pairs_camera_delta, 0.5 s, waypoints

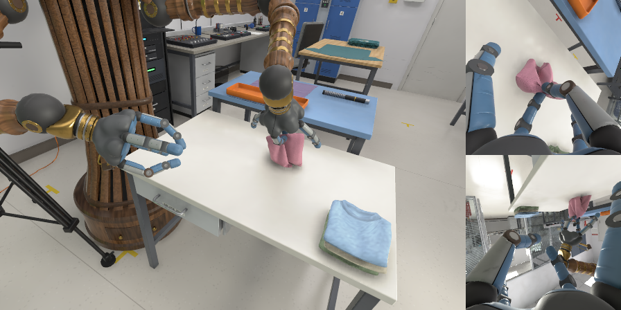R -138 -4 578, 90 29 32, 27 -96 10, 21, tips 0 -20 178, 146 0 157, 0 21 179, -146 0 157. L 176 -72 817, 26 36 90, 43 -88 22, 0, tips 0 9 178, 115 0 177, -5 -11 178, -115 0 177. Base. Camera 1231, 6 -82 -57

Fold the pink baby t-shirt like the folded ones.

R: position x=+0 y=+0 z=+0 grip=+1 index index_x=+0 index_y=+0 index_z=+0 middle middle_x=+0 middle_y=+0 middle_z=+0 ring ring_x=-1 ring_y=+0 ring_z=-1 | L: position x=-20 y=+33 z=-14 rotation rx=+1.1 ry=+0.3 rz=-0.4 thumb thumb_x=+0 thumb_y=-23 thumb_z=-16 index index_x=+0 index_y=+0 index_z=+0 middle middle_x=+5 middle_y=+35 middle_z=-26 ring ring_x=-1 ring_y=+0 ring_z=+0 | base forward=+0 left=+0 turn_left=+0.0
